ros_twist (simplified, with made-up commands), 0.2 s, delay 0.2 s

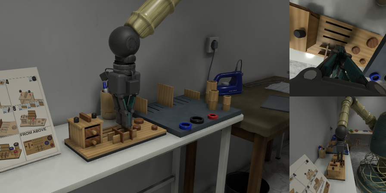R 611 215 67, 1 0 -100, -11 -99 0, 0. Camera 21 766 377, 65 -71 -28, -73 -68 2

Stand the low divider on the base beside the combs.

twist: {linear: {x: 0.012, y: -0.070, z: 0.070}, angular: {x: 0.00, y: 0.00, z: 0.00}}
gripper: {position: 0.018}
